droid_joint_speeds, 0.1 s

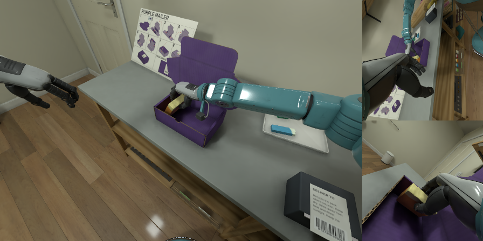R joints 89 28 -93 87 46 -21 37, 631 15 876, 29 32 -90, 60 67 44, 23, tips 15 27 124, 21 64 125, 4 65 125. L joints 61 67 -22 106 105 -90 -52, 476 329 1010, 23 3 -97, -14 99 0, 50, tips 15 -15 124, 21 -79 126, 4 -80 125. Torso joints 223. Base. Head 0 49. Camera 182 0 1274, 66 0 -75, 0 -100 0

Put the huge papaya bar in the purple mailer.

[-0.03, 0.01, 0.02, 0.01, -0.04, -0.01, 0.02, 0.91, 0.000, 0.000, 0.000, 0.000, 0.000, 0.000, 0.000, 0.000, 0.000, -0.01, 0.01, 0.00, 0.01, 0.00, 0.00, 0.00, 0.48, 0.000, 0.000, 0.000, 0.000, 0.000, 0.000, 0.000, 0.000, 0.000, 0.001, 0.000, 0.000, 0.00, 0.00, 0.00]
